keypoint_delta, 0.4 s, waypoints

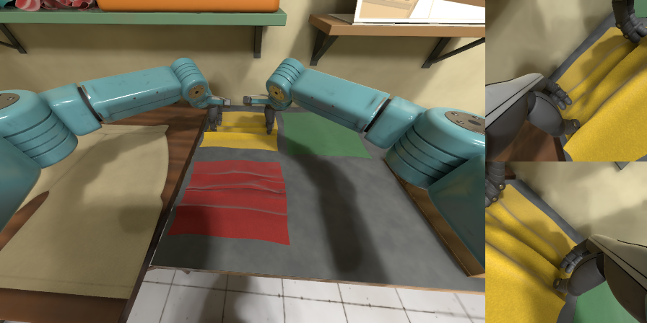R 93 338 492, 0 100 0, 12 0 99, 23, tips 15 28 124, 21 66 125, 4 66 125. L -94 338 501, 0 100 2, -12 2 -99, 31, tips 15 -24 124, 21 -70 125, 4 -70 125. Base. Head 4 46. Camera 352, 0 72 69, 100 0 0

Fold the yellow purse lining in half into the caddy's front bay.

R500502500499500496501500505t500500500m500500500 L500503500502499520497500480t502489501i500509500m500510500 E500500
